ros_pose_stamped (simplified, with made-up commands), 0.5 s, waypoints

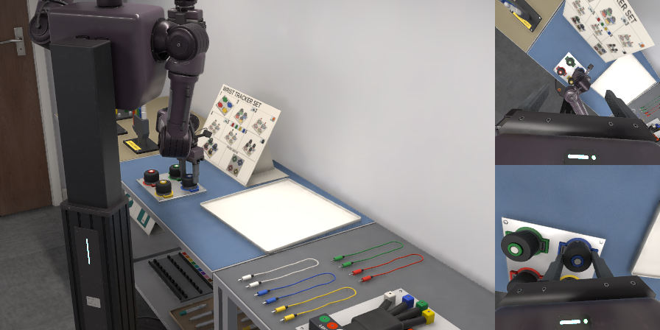R 361 -79 48, 0 0 -100, -38 -92 0, 53. L 439 -48 502, 0 0 -100, 0 -100 0, 110. Base. Camera -1547 -992 971, 87 32 -38, 34 -94 0
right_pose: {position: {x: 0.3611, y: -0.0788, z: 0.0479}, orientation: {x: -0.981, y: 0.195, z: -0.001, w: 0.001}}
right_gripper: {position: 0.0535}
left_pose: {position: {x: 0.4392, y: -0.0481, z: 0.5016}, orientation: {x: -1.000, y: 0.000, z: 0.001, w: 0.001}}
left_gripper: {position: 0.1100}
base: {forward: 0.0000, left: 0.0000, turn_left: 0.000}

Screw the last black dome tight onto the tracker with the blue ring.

right_pose: {position: {x: 0.3611, y: -0.0787, z: 0.0464}, orientation: {x: -0.979, y: 0.204, z: -0.001, w: 0.001}}
right_gripper: {position: 0.0687}
left_pose: {position: {x: 0.4399, y: -0.0487, z: 0.5013}, orientation: {x: -1.000, y: 0.000, z: 0.001, w: 0.000}}
base: {forward: 0.0001, left: 0.0001, turn_left: 0.000}
